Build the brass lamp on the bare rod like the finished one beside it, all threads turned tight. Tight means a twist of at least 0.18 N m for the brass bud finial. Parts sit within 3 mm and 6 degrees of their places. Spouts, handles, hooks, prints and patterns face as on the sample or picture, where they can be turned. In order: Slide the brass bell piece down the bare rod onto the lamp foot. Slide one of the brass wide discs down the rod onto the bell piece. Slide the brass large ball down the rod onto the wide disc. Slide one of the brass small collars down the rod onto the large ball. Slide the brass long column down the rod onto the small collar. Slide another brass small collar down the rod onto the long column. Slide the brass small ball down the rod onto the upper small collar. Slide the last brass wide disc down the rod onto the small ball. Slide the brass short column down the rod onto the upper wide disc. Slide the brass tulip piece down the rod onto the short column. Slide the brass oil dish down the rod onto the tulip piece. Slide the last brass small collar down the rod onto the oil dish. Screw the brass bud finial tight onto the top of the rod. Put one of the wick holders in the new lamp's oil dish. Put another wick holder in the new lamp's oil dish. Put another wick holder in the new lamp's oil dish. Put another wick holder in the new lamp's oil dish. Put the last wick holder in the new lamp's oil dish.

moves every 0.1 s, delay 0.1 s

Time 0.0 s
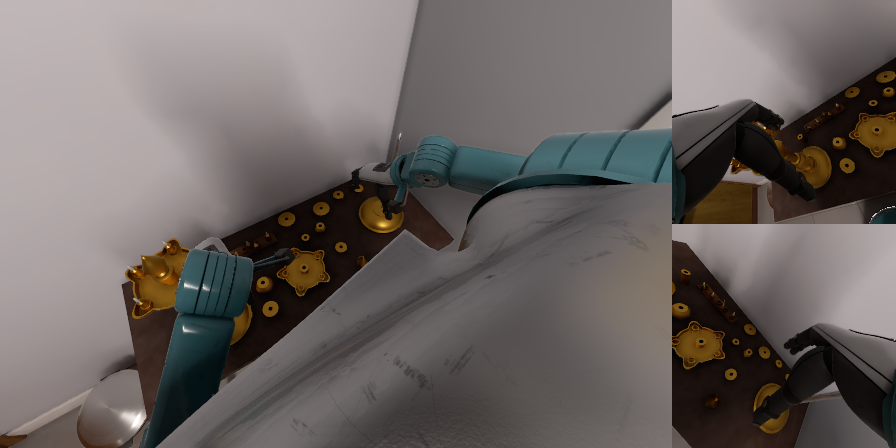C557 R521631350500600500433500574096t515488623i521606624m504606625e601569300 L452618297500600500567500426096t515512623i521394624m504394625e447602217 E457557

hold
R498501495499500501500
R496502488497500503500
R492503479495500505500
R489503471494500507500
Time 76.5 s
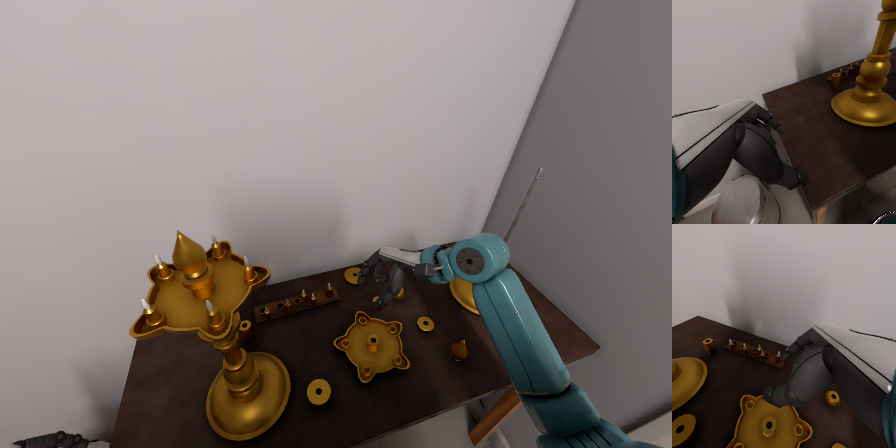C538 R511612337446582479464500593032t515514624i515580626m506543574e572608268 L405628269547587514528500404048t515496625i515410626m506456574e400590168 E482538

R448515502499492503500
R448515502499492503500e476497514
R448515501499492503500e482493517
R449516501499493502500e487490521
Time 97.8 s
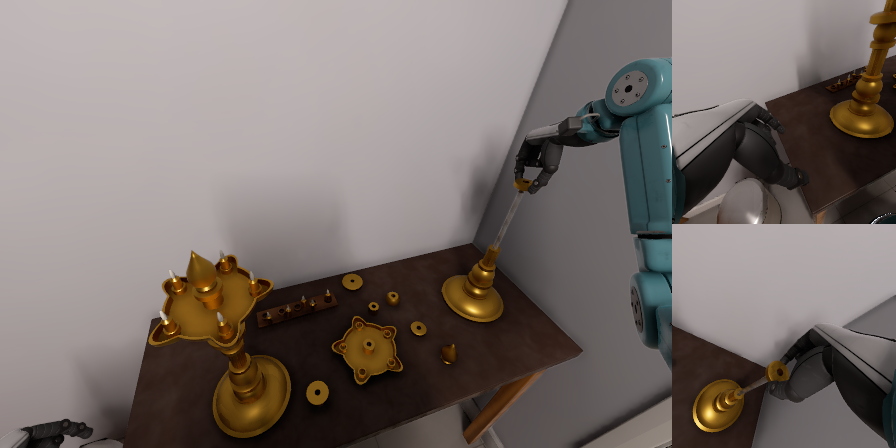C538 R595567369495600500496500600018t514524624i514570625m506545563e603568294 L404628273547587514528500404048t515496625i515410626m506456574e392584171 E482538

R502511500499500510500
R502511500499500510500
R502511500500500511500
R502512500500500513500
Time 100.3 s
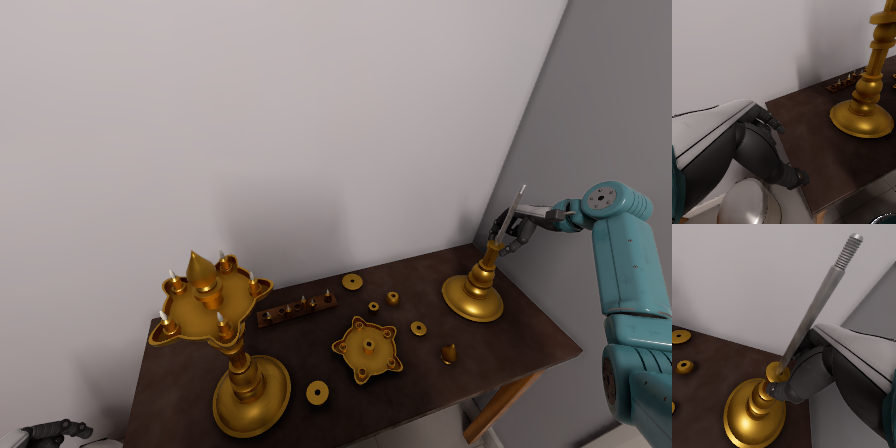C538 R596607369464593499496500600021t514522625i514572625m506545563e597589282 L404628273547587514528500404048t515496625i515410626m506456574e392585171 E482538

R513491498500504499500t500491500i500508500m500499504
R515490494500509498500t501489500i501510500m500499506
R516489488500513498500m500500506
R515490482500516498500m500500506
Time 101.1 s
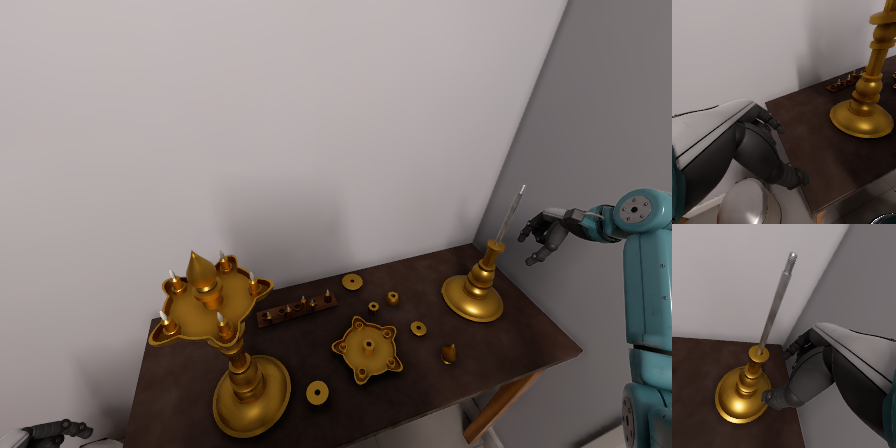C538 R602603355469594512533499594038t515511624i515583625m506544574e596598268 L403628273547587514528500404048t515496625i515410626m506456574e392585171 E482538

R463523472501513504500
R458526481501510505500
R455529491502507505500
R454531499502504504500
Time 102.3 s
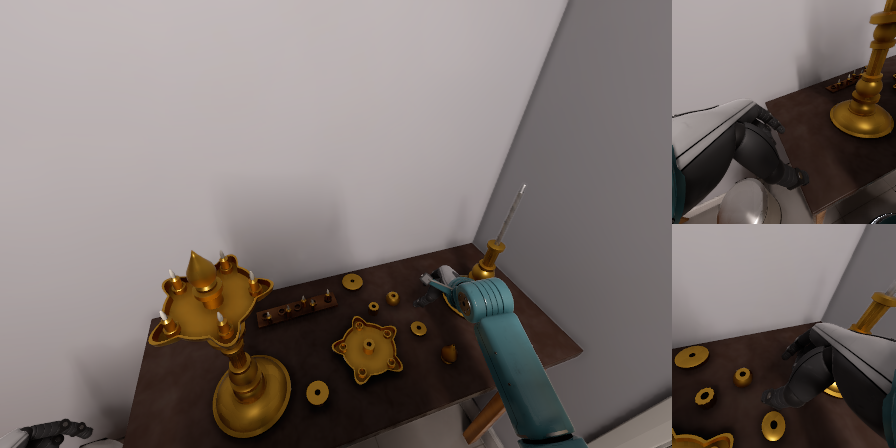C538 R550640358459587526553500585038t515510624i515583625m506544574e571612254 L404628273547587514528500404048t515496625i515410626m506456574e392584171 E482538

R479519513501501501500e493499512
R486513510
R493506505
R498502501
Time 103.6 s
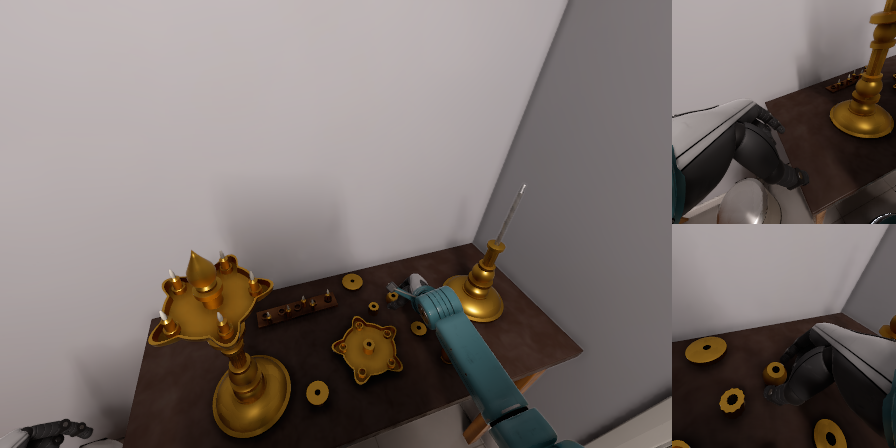C538 R540654366458587527554499584026t515518624i515574625m506544574e567611261 L404628273547587514528500404048t515496625i515410626m506456574e392584171 E482538

R499503501t500504500i500495500
Rt500504500i500495500
Rt500505500i500495500
Rt500500499i500499500
Rt500505499i500495499
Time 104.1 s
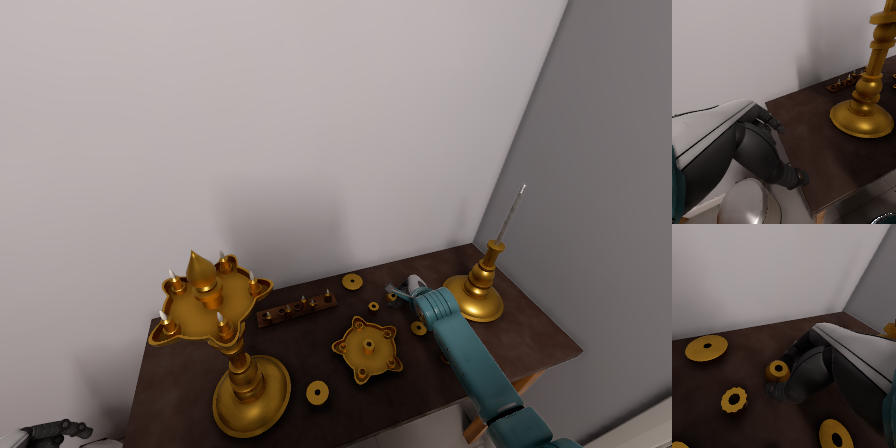C538 R540655366458587527554499584020t515522625i515570626m506544574e567611262 L404628273547587514528500404048t515496625i515410626m506456574e392584171 E482538

Rt501510498i501490497m500500497
Rt501514497i501487496
R500500500m500500497
Ri502488497m500500497
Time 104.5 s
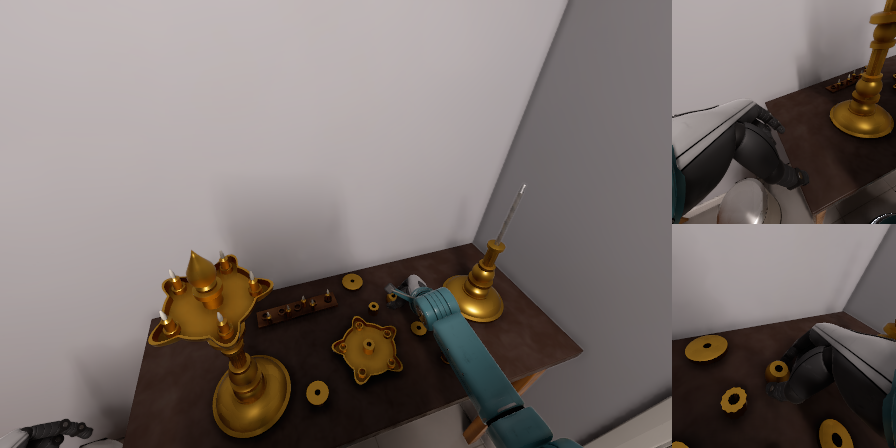C538 R540655366458587527554500584018t515522624i515568625m506544571e567611261 L404628273547587514528500404048t515496625i515410626m506456574e392584171 E482538

Rm500500497
Rm500500497
hold
Ri501487497m500500497
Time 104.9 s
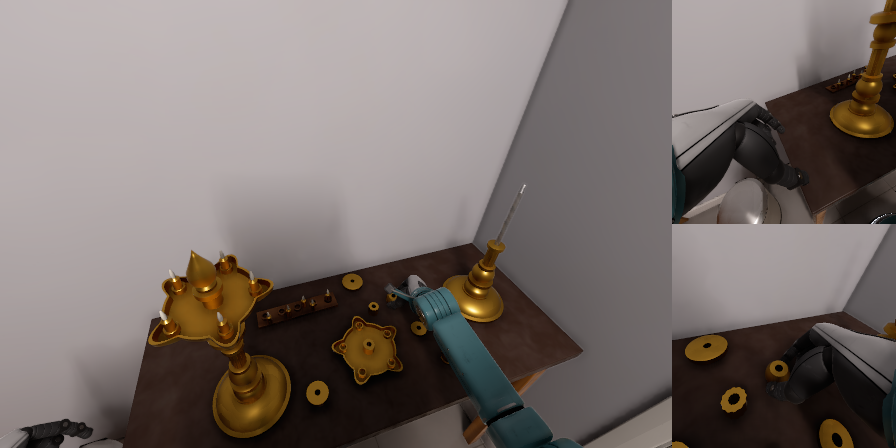C538 R540655366458587527554500584018t515523624i516568625m506544567e567611261 L404628273547587514528500404048t515496625i515410626m506456574e392584171 E482538

R500497500
R500494500m500500497
R502487500500499500500
R504479500500498500500
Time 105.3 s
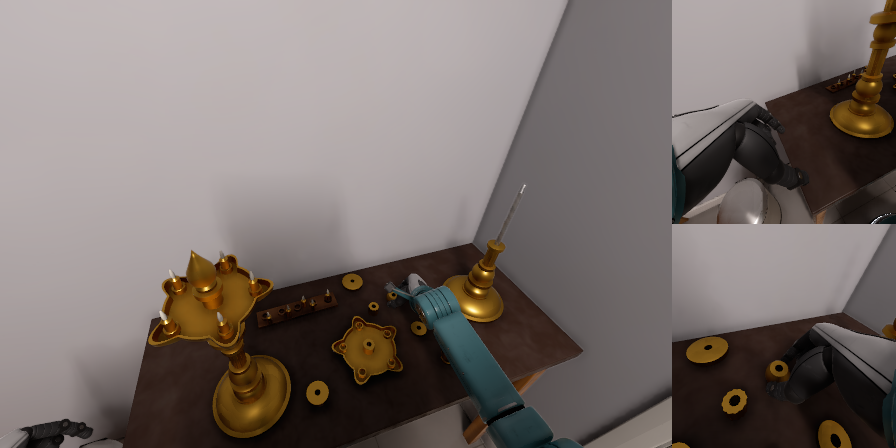C538 R540652366458587527553500585018t515523624i515568625m506544564e568611261 L404628273547587514528500404048t515496625i515410626m506456574e392584171 E482538

R506468501500496501500m500501498
R509459501500495500500
R511451502500494500500
R512447502500493500500
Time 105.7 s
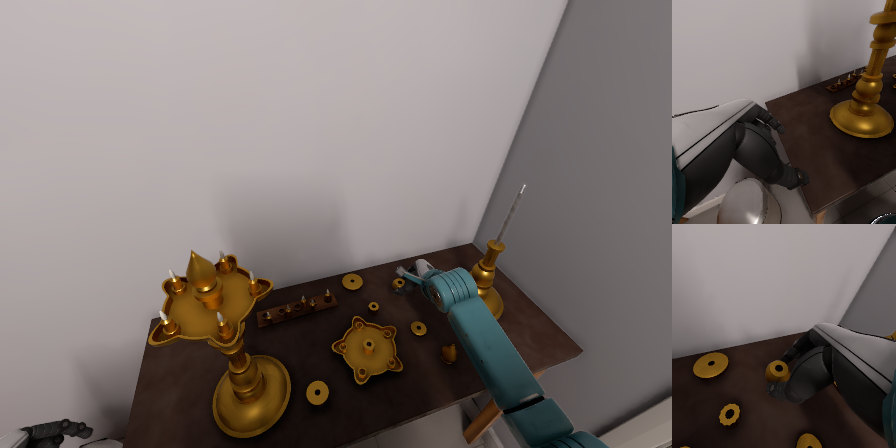C538 R543636366456587524548499588019t515523624i515568625m506545562e575609264 L404628273547587514528500404048t515496625i515410626m506456574e392584171 E482538

R513445502500492500500e526485518
R515445502499492500500e526482520
R517446503499493500500e524481521
R518447503500493501500
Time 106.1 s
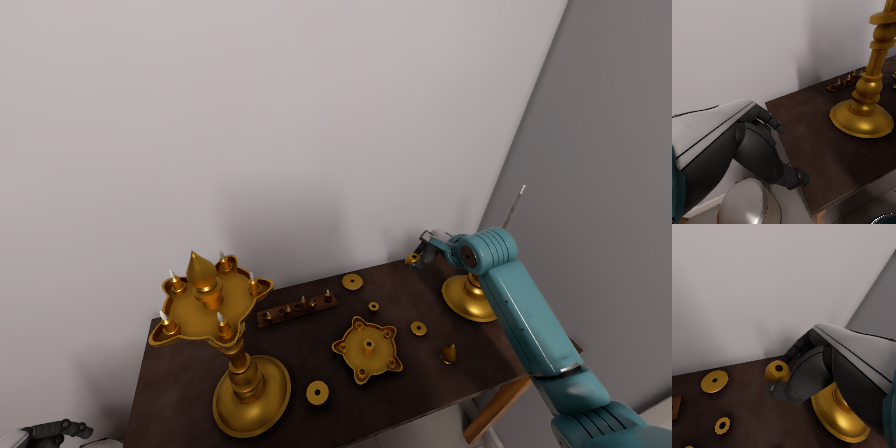C538 R550613367454587519538500593019t515523624i515568625m506545562e585602272 L404628273547587514528500404048t515496625i515410626m506456574e392585171 E482538

R519447503500492501500
R521447502500492500500
R523448502500492500500
R524449502500492500500
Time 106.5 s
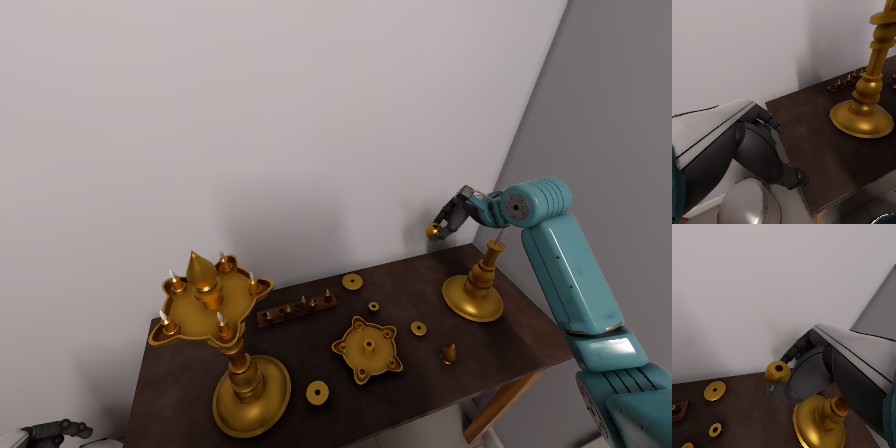C538 R558590368452587514527500596019t515523624i515568625m506545562e593592281 L404628273547587514528500404048t515496625i515410626m506456574e392584171 E482538

R526450503500492500500
R528451502500493500500
R532453502500492500500
R535456502500492500500
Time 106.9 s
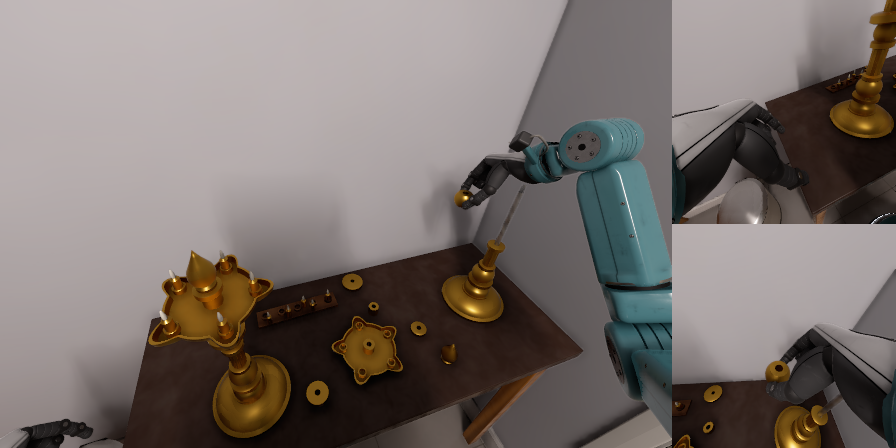C538 R570570368451587508515500599019t515523624i515568625m506545562e600579289 L404628273547587514528500404048t515496625i515410626m506456574e392584171 E482538

R540462502500491500500
R544470502500491500500
R542486503500491500500
R537501503500492500500
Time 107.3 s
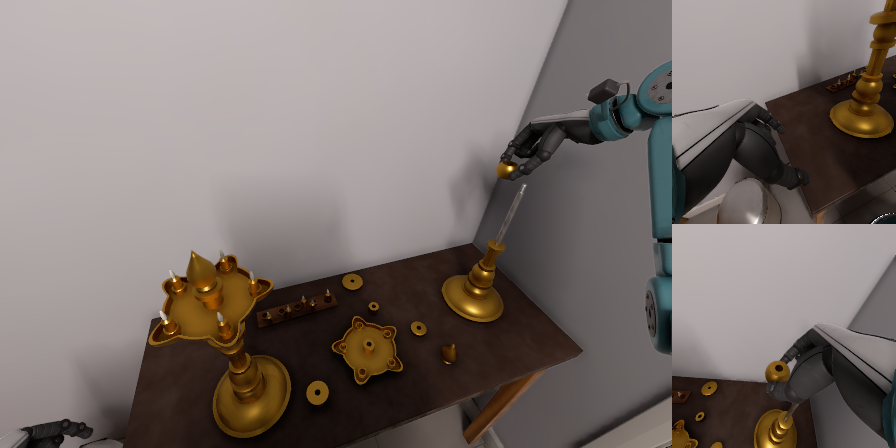C538 R588558369450587501502500600019t515523624i515568625m506545562e606565292 L404628273547587514528500404048t515496625i515410626m506456574e392584171 E482538

R526509503500494500500
R515510502
R506506501501499499500
R502502500
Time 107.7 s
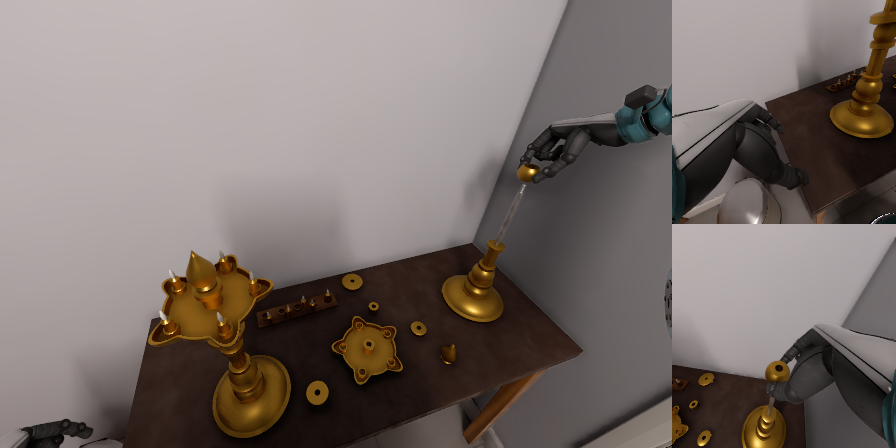C538 R595561369450587498496500600019t515523624i515568625m506545562e608564291 L404628273547587514528500404048t515496625i515410626m506456574e392584171 E482538

R500500500500500500500
R500500500
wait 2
R500502499
R499504499
R499505499
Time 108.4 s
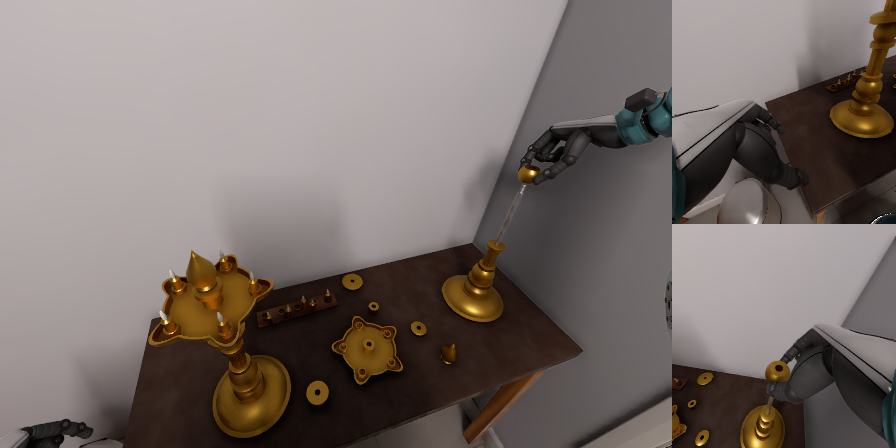C538 R595562369450587498496500600019t515523624i515568625m506545562e608564291 L404628273547587514528500404048t515496625i515410626m506456574e392584171 E482538

R500505500
R500506500
R500506500
R500504500
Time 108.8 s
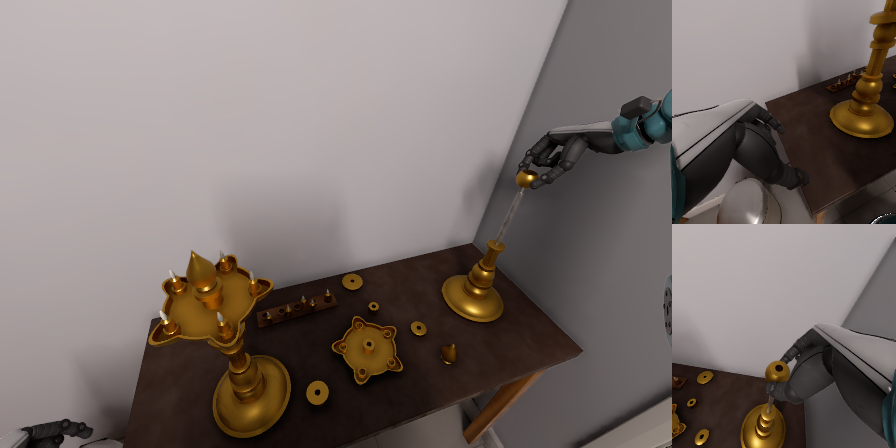C538 R595564369450586498496500600019t515523624i515568625m506545562e608566290 L404628273547587514528500404048t515496625i515410626m506456574e392584171 E482538

hold
hold
R500504500
R500509500
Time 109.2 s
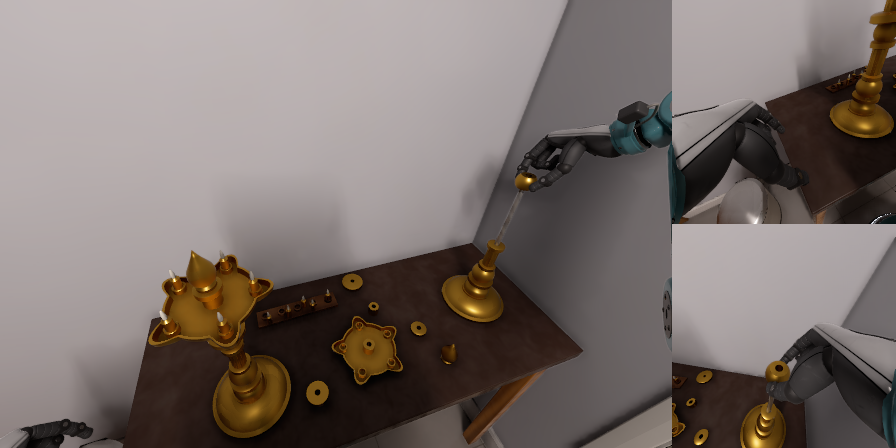C538 R595565369450587498496500600019t515523624i515568625m506545562e608567290 L404628273547587514528500404048t515496625i515410626m506456574e392584171 E482538

R500513500
R500517500
R500527500
R500536499
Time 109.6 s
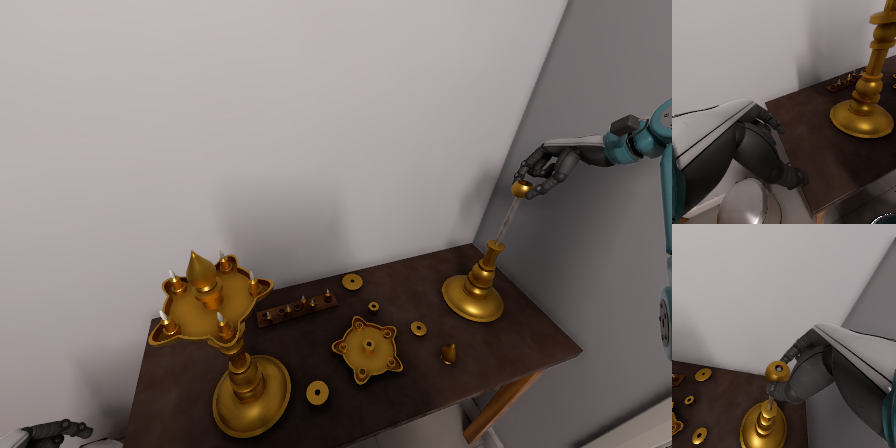C538 R595572369450587498496500600019t515523624i515568625m506545562e607571287 L404628273547587514528500404048t515496625i515410626m506456574e392584171 E482538

R500541500
R500541500
R500542500
R500540500
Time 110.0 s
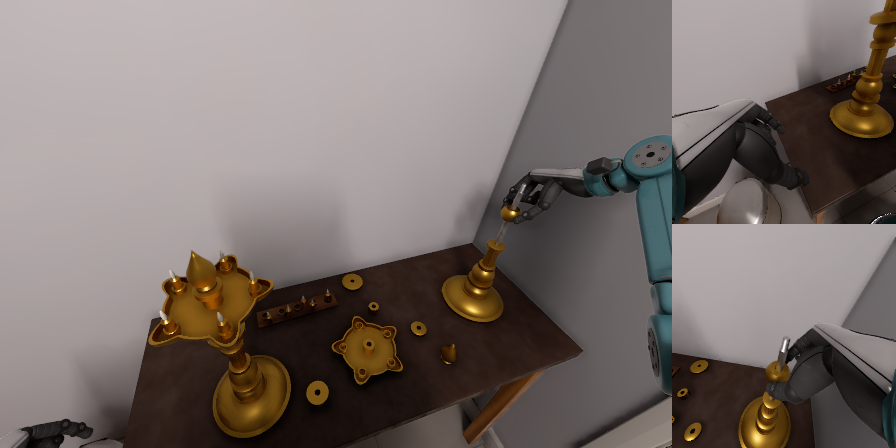C538 R595589369450586498496500600019t515523624i515568625m506545562e605580283 L404628273547587514528500404048t515496625i515410626m506456574e392584171 E482538

R500533500
R500524499
R500514500
R500508500
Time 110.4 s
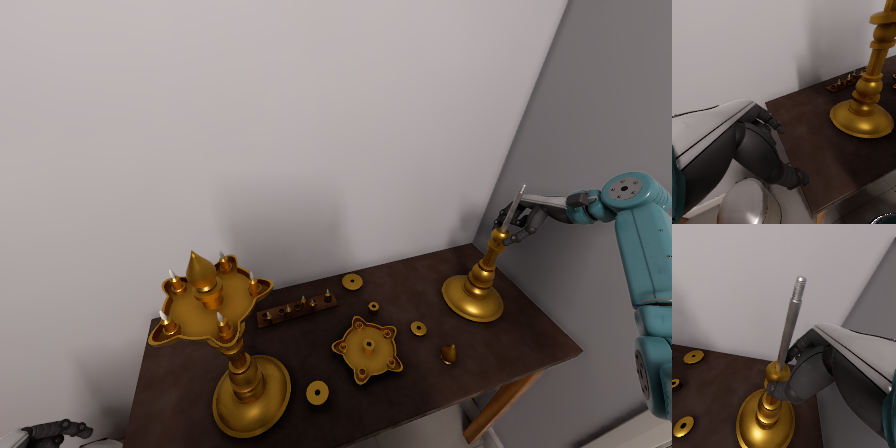C538 R595602369450586498496500600019t515523624i515568625m506545562e603584281 L404628273547587514528500404048t515496625i515410626m506456574e392584171 E482538

R500503500
hold
R500500500
hold
Rt500509499i501490498
